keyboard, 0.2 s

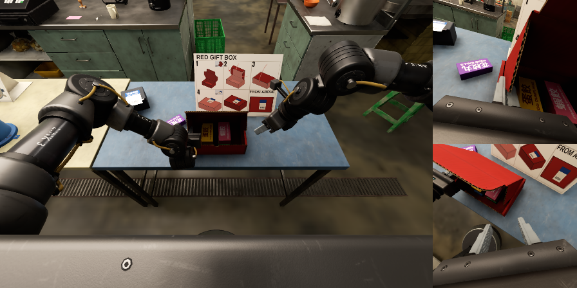R 166 457 384, -29 90 32, 72 -1 70, 55. L -118 586 473, -1 38 93, 100 -1 2, 2. Base. Head 0 56. Camera 684, 0 83 56, 100 0 0

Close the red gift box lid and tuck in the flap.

R> a18 r43 w12 k6 q9 l6 z19 L> x2
